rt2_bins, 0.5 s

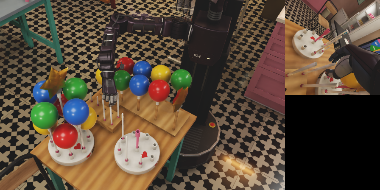R 543 -346 215, 17 -9 -98, 77 63 7, 24, tips 13 21 104, 20 57 105, 5 58 105, -9 34 55, -18 33 51. Base. Camera 1314 43 1204, -65 -20 -74, -34 94 4

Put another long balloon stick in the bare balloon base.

0 128 128 128 128 128 128 234 128 134 128 128 120 128 128 120 128 128 128 128 128 128 128 128 128 128
